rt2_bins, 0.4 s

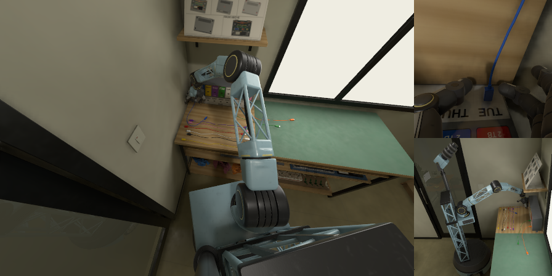R 966 81 826, 27 5 -96, 29 95 13, 42, tips 0 -30 175, 30 88 177, 0 35 169, -30 85 178. Base. Camera 13 188 1625, 56 -12 -82, -21 -98 0

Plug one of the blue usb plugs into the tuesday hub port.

0 79 105 149 119 150 114 197 128 136 120 128 128 128 128 116 125 128 128 128 128 128 128
